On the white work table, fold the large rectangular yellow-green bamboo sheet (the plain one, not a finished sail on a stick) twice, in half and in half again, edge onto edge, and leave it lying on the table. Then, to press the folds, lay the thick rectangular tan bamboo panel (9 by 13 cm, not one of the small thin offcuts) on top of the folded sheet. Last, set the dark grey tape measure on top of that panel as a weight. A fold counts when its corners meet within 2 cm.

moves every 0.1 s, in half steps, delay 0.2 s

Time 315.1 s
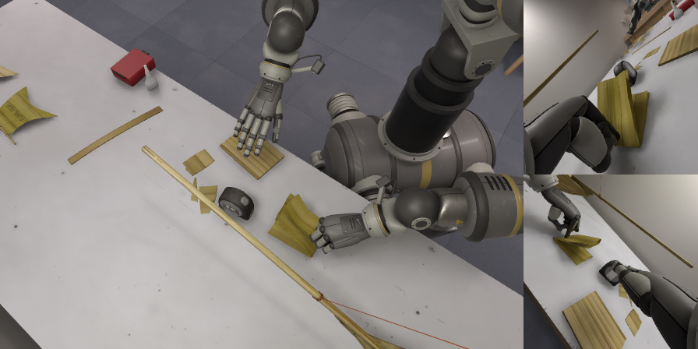C560 R502657369498600494454494412025t547587562i522621581m503629586r485622582l467603571e528619469 L529673313467594496594533511000t518463567i515461604m505464562r492467555l482468550e641620316

R464516502506532498500
R470514502506526498500 Li499497500
R480510500504518498500
R490504500
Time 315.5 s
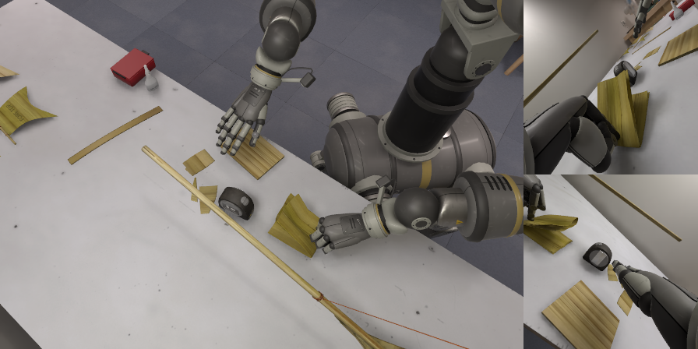C560 R494661370500600499432499427025t547587562i522621581m503629586r485622582l467603571e529621464 L529673313467594496594533511000t518463567i515461604m505464562r492467555l482468550e641620316

R496502500
Li499496501
hold
hold
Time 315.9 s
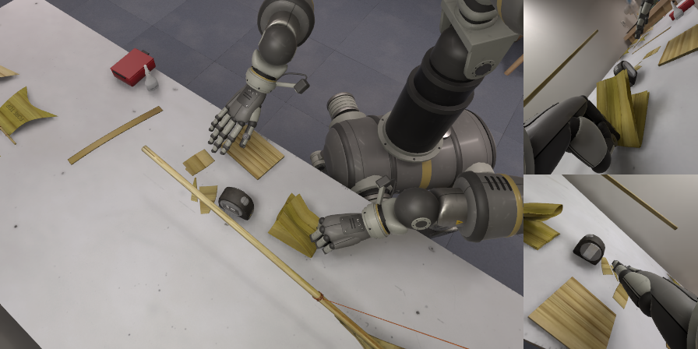C560 R493661370500600500429500430025t547587562i522621581m503629586r485622582l467603571e529621463 L530673313467594496594533511000t518463567i515461604m505464562r492467555l482468550e641620316

Rt511493503i499498502m500499501
Rt525469515i498495505m500496503r501498502
Rt519439528i496492506m500491504r503496503l502501500
Rt490416532i496491506m500487503r504491505l505500501
Rt449411517m500489501r504491504l507501500
Rt446437501r502494502l505501498 Li499495501
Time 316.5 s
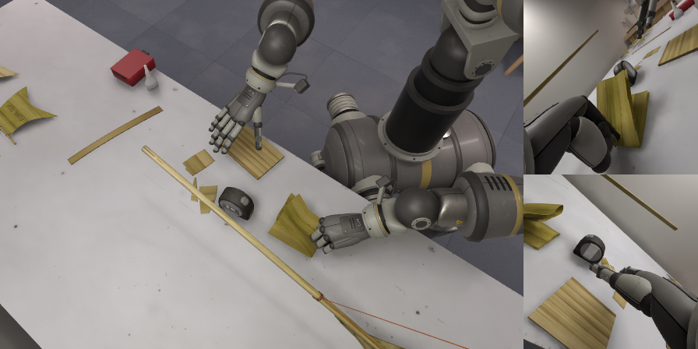C560 R493661370500600500429500429070t568534590i519613588m503619590r487617585l469604571e529621463 L530673313467594496594533511000t518463567i515461604m505464562r492467555l482468550e641620316

Rt464464491m500496500
Rt485486491
Rt495495495
R498504498t497500499i500498502m500497502r500498502l501498502
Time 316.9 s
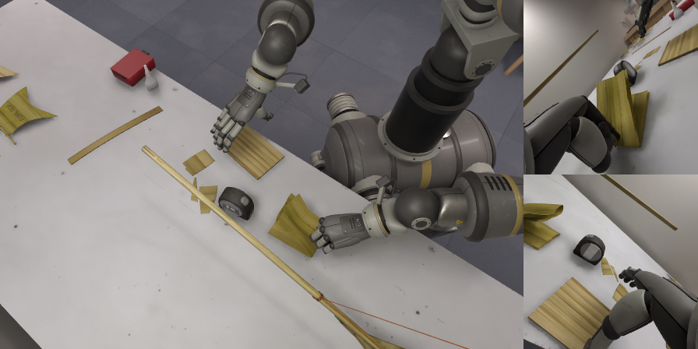C560 R493661370500600500429500429081t515470591i518610589m504611590r489611587l474604572e529621463 L530673313467594496594533511000t518463567i515461604m505464562r492467555l482468550e641620316

R498512498t498504504i500495505m500494505r500495505l502495505
R500522498t499508507i500492507m500491507r500492507l502495505
R500528498t500510508i500490508m500490508r500490508l501495505e504504500 Li499495502
R498532498500502500500t500509506i500494504m500495504r500494504e504504500
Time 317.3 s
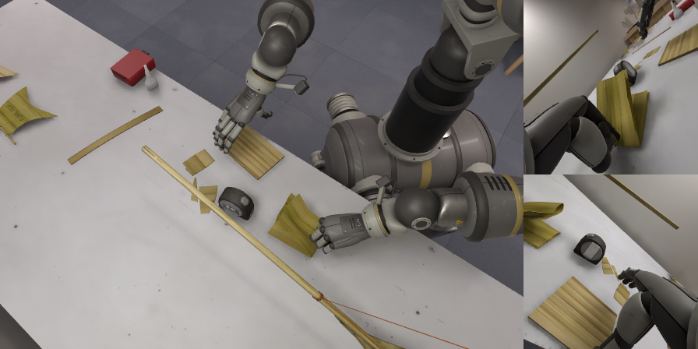C560 R493663370500600500429500429081t513473593i518606594m504606595r489607592l476598578e530622463 L530673313467594496594533511000t518463567i515461604m505464562r492467555l482468550e641620316

R498534500i500494504m500495504r500494504 Li499494502
R500534498t500501500m500498501
R500530498t500508503i500490504m500493502
R498526498t500496498i500499501m500498501
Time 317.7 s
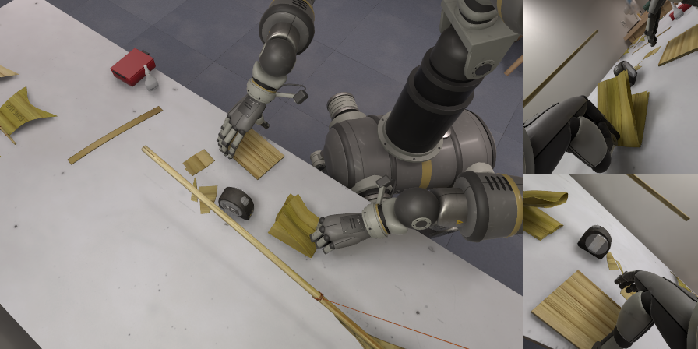C560 R493670370500600500428500430081t513482599i518598599m504599600r489599597l477595580e531623462 L530673313467594496594533511000t518463567i514460605m505464562r492467555l482468550e641620316

R498516500t500499500
Rt500505502i500499501m500499501
Rt500521505i500489503m500494501
Rt500500499i500501499m500501499
